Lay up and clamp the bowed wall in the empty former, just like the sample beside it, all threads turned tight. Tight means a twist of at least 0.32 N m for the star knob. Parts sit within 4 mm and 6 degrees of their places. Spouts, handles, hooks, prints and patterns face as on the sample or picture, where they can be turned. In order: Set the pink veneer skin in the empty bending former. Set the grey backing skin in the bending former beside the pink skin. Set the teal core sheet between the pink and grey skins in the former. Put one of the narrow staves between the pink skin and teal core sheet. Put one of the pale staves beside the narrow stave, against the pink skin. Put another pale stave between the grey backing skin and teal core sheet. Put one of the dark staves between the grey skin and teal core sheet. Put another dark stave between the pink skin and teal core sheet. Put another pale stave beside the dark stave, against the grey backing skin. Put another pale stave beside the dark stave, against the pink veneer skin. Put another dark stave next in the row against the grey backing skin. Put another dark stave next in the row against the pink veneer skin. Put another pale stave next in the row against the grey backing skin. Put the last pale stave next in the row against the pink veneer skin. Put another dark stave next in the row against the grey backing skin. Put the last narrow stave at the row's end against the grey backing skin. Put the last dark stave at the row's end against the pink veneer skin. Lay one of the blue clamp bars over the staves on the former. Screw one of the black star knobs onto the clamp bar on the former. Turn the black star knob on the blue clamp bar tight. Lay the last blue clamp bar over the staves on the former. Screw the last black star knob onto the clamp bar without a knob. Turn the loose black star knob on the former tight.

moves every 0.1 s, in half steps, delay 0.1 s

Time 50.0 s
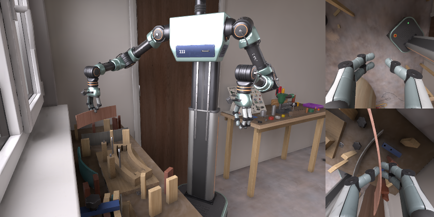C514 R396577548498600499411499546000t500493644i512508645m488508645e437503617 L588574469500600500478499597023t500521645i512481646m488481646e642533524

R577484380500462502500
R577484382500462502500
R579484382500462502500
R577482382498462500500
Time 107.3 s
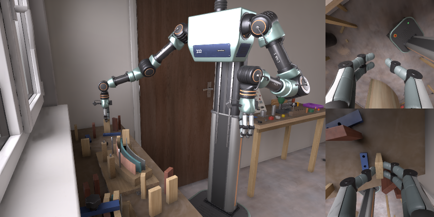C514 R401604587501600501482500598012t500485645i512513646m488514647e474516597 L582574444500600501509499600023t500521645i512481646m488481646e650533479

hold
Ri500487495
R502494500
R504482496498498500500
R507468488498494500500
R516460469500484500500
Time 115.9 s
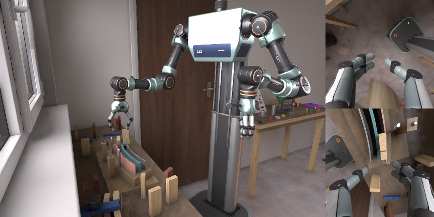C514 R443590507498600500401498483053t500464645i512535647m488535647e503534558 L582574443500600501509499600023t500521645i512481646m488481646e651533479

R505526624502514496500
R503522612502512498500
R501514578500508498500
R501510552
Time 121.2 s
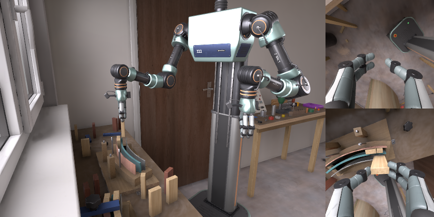C514 R447574498501600501482499598035t500474645i512526646m488526646e503532551 L582574443500600501509499600023t500521645i512481646m488481646e651533479

R500508500
R500510502
R502510502
R502510502
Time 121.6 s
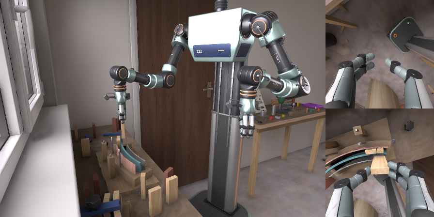C514 R447576497502600502481498598035t500474645i512526646m488526646e503531550 L582574443500600501509499600023t500521645i512481646m488481646e651533479

R502510502
R500510502
R500510502
R502510502
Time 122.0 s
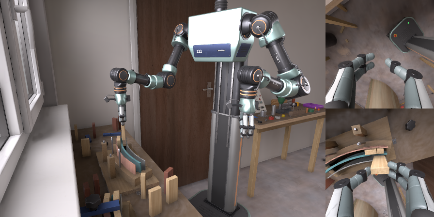C514 R447578497502600502481498598035t500474645i512526646m488526646e503532551 L582574443500600501509499600023t500521645i512481646m488481646e651533479

R502510502
R502506502
hold
hold
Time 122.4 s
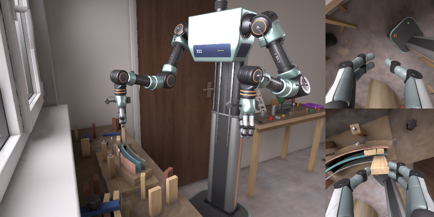C514 R448580497502600502481498598035t500474645i512526646m488526646e503532551 L582574443500600501509499600023t500521645i512481646m488481646e651533479

R500508502
R500520502
R502540502
R502558502
R502568504
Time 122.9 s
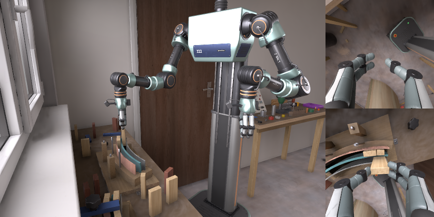C514 R447585497502600502481498598035t500474645i512526646m488526646e504532551 L582574443500600501509499600023t500521645i512481646m488481646e651533479

R500564506
R500548506
R500530504
hold
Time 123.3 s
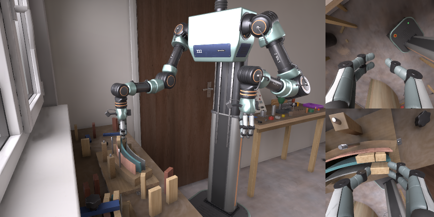C514 R447598498502600502481498598035t500474645i512526646m488526646e503532552 L582574443500600501509499600023t500521645i512481646m488481646e651533479

R502502502
R502500504
hold
Rt500513497i500490498m500489497
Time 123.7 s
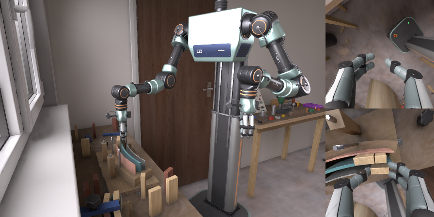C514 R447599498501600502481498598035t500474645i512526646m488526646e503532552 L582574443500600501509499600023t500521645i512481646m488481646e651533479

Rt500504499i500497499m500496499
Rt500499500i500501500m500501500
Rt500498500i500502500m500502500
Rt500497500i500503500m500503500
Rt500497500i500503500m500503500
Rm500503500
Ri500502500
Rt500499500
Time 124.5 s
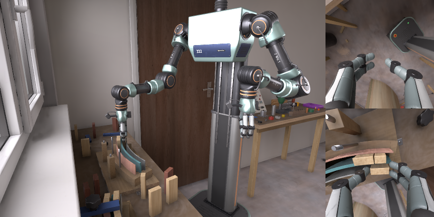C514 R447600498502600502481498598044t500469645i512530646m488530647e503532552 L582574443500600501509499600023t500521645i512481646m488481646e650533479

Rt500499500
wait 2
R500482502t500504500i500495500m500495500
R500464504
R497454514500496500500t500505500i500495500m500495500
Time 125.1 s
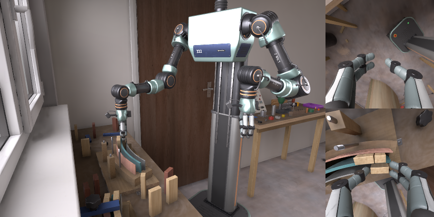C514 R447597498501600502481498598042t500470645i512529646m488529647e503532552 L582574443500600501509499600023t500521645i512481646m488481646e650533479

R494458528500488500500t500504500i500495500m500495500
R483470557500474500500t500502500i500499500m500499500
R471486586500458500500t500504499i500497499m500497499
R459498618500446500500t500502500i500498500m500498500
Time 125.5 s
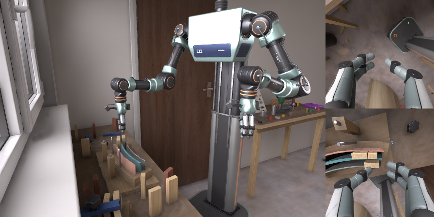C514 R445590506501600502469498595033t500474645i512524646m488524646e503534557 L582574443500600501509499600023t500521645i512481646m488481646e651533479

R454502634500438500500t500505499i500496499m500496499
R454504642500434498500t500510497i500492498m500492498
R454504642500432498500t500502500i500499500m500499500
R454502642500432500500t500497501i500502501m500502501
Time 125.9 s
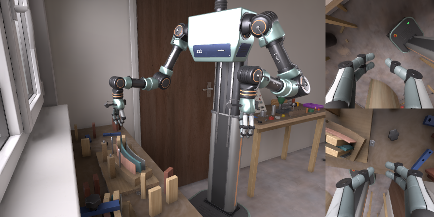C514 R435591532500600502431499573020t500481643i512519645m488519645e497536578 L582574444500600501509499600023t500521645i512481646m488481646e651533479

R452502639498432500500
R454502638498434500500
R454504642500432500500
R454504640500432500500
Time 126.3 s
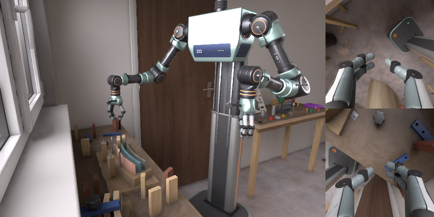C514 R425592561500600501406499533028t500477645i512522646m488522646e490528604 L582574444500600501509499600023t500521645i512481646m488481646e650533479

R454502640500432498500
R456502630500438498500
R461502616500444500500
R473500587500458500500
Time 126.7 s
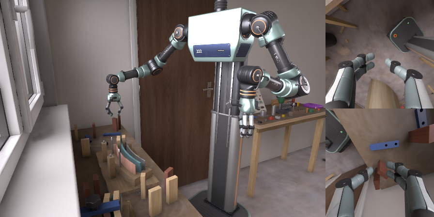C514 R415593588500600501401500489028t500477645i512522646m488522646e485515620 L582574444500600501509499600023t500521645i512481646m488481646e650533479

R485498555500472500500
R494498526500486500500
hold
hold
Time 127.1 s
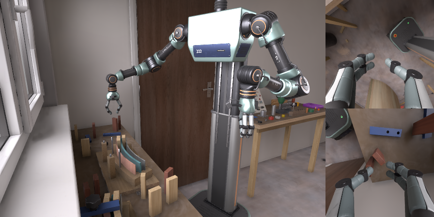C514 R412593598500600500404500471028t500477645i512522646m488522646e483511623 L582574444500600501509499600023t500521645i512481646m488481646e650533479

hold
hold
hold
R504498498
hold
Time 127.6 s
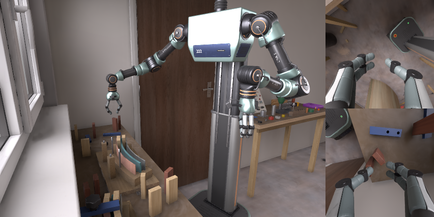C514 R412593598500600500404500471028t500477645i512522646m488522646e483511624 L582574444500600501509499600023t500521645i512481646m488481646e650533479

hold
hold
B501502495
B505507482
B510513467
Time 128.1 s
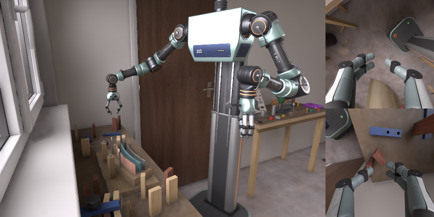C514 R412593599500600500404500472028t500477645i512522646m488522646e484511624 L581574443500600501509499600023t500521645i512481646m488481646e650533479

B512516462
B509513471
hold
hold
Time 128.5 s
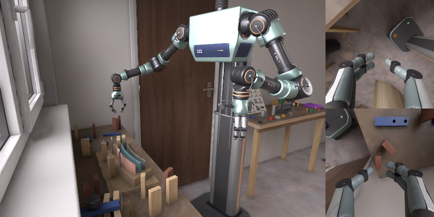C514 R418593607500600500402500480028t500477645i512522646m488522646e491511626 L573574437500600501518499598023t500521645i512481646m488481646e644533467

hold
hold
hold
hold
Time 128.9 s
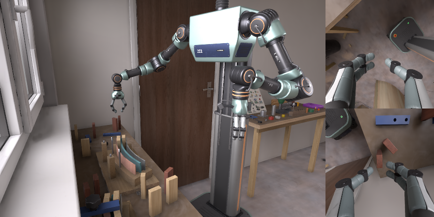C514 R418593608500600500402500481028t500477645i512522646m488522646e492510626 L572574438500600500519500598023t500521645i512481646m488481646e644533466

hold
hold
hold
hold
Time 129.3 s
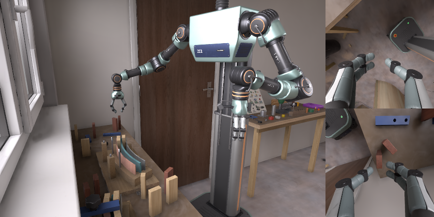C514 R418593607500600501402500481028t500477645i512522646m488522646e492511626 L572574437500600501519499598023t500521645i512481646m488481646e644533466

R502510504
R502520506
R502526504
R502524504500502500500
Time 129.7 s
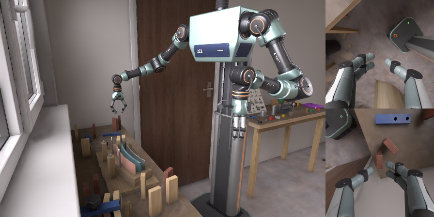C514 R418596608500600500402500481028t500477645i512522646m488522646e492512625 L572574438500600501519499598023t500521645i512481646m488481646e644533466

R504524502
R502520502t500503500i500498500m500498500
R502520502
R504518500t500502500
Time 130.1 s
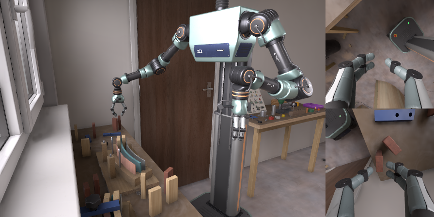C514 R418601609500600500402500482028t500477645i512522646m488522646e492515622 L572574437500600501519499598023t500521645i512481646m488481646e644533466

R502510500t500504499i500497499m500497499
Rt500510497i500492498m500492498
R502498500t500502500i500498500m500498500
Rt500505499i500495499m500495499
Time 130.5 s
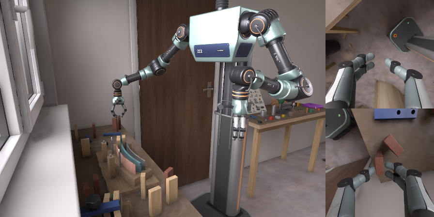C514 R418604609500600500402500482019t500482644i512518646m488518646e491516620 L572574437500600501519499598023t500521645i512481646m488481646e644533466

Rt500499501i500501501m500501501
Rt500506498i500496499m500496499
Rt500511495i500491497m500491497
Rt500513494i500489496m500489496
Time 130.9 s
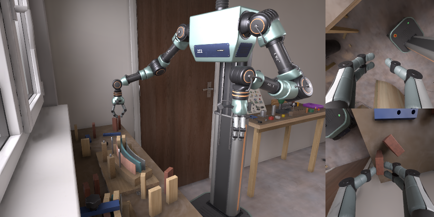C514 R418604609500600500402500482015t500484644i512516646m488516646e491516620 L572574438500600501519499598023t500521645i512481646m488481646e644533466

Rt500513495i500489496m500489496
hold
Rm500489496
Ri500489496
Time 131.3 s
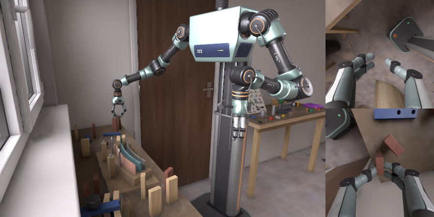C514 R418604609500600500402500482012t500486643i512515645m488515645e491516620 L572574437500600501519499598023t500521645i512481646m488481646e644533466

hold
hold
R502496500
R500496502
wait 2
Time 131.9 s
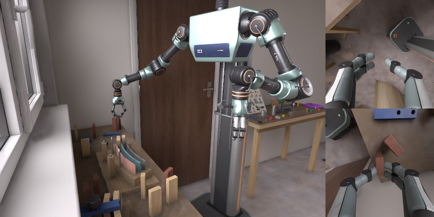C514 R418604609500600500402500482012t500486644i512515645m488515645e491516620 L572574437500600501519499598023t500521645i512481646m488481646e644533466

hold
R504482498
R504460498500498500500
R502424496500496502500
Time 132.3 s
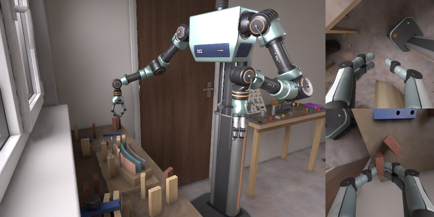C514 R418602609500600500402500482012t500486644i512515645m488515645e491516620 L572574437500600501519499598023t500521645i512481646m488481646e644533466

R505398490500492500500
R507390484500488500500
R509402479500484500500
R512432467500476500500
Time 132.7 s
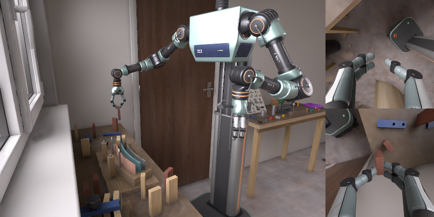C514 R419583607499600501403500475011t500486644i512515645m488515645e491504631 L572574438500600501519499598023t500521645i512481646m488481646e644533466

R515458449498464498500
R523476421498442498500
R528488397500424500500
R533492380500412502500
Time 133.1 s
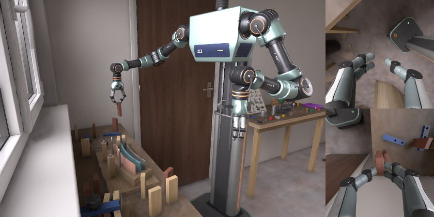C514 R422575595500600500416500446011t500486644i512515645m488515645e490500633 L572574438500600501519499598023t500521645i512481646m488481646e644533467

R536492372500406500500
R535490376500406500500
R536492372498404500500
R536492372498404500500
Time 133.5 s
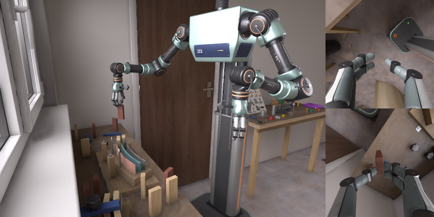C514 R429574569500600500467499406011t500486644i512515645m488515645e492517619 L572574437500600501519499598023t500521645i512481646m488481646e644533467

R536492372500404500500
R536492372500404500500
R536492372500402500500
R536492372500404500500
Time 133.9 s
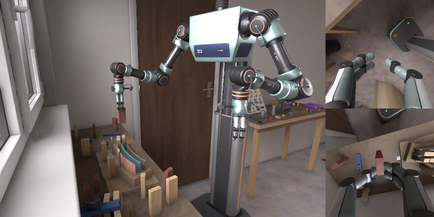C514 R435572543500600499532499405011t500486644i512515645m488515645e496531594 L572574437500600501519499598023t500521645i512481646m488481646e644533467

R536492372500402500500
R534492372500402498500
R533494376500404498500
R533494376498406500500
